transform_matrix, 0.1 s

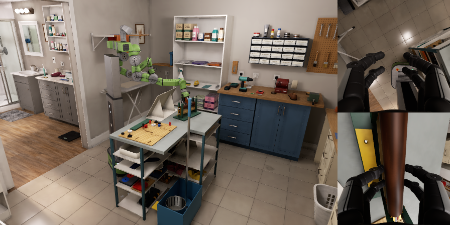R 522 -544 120, 11 -32 -94, 31 -89 34, 36, tips 19 -24 146, 18 28 146, -18 27 146, -18 -24 145. L 485 201 265, 26 0 -97, 0 -100 0, 38, tips 18 27 147, 18 -27 147, -18 -28 147, -18 27 147. Base. Camera -806 -2414 896, 47 81 -35, 86 -50 1
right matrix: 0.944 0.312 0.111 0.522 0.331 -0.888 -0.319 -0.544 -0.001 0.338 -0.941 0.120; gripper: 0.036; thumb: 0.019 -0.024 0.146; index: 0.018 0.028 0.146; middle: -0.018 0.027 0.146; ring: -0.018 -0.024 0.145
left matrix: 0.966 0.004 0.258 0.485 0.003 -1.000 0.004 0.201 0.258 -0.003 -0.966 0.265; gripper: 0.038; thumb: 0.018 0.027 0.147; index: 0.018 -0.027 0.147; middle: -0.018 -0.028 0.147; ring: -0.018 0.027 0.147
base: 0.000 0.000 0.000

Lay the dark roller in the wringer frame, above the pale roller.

right matrix: 0.943 0.312 0.112 0.521 0.331 -0.888 -0.319 -0.544 0.000 0.338 -0.941 0.114; gripper: 0.021; thumb: 0.019 0.007 0.131; index: 0.018 -0.018 0.121; middle: -0.018 -0.020 0.121; ring: -0.018 0.018 0.122
left matrix: 0.966 0.004 0.259 0.485 0.003 -1.000 0.004 0.201 0.259 -0.003 -0.966 0.266; index: 0.018 -0.026 0.147
